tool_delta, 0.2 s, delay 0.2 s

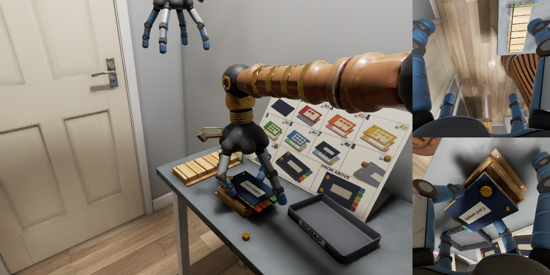R 111 431 577, 11 98 -15, 81 -1 59, 85, tips 0 -52 178, 116 0 177, 0 52 178, -121 0 175. L -107 104 926, 0 100 0, 97 0 -23, 195, tips 0 110 179, 110 0 179, 0 -110 179, -110 0 179. Base. Camera 496, 0 45 89, 100 0 0

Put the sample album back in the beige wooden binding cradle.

R507501503499500500485t500511497i500500500m500483495r500500500 L500500500 B500500500
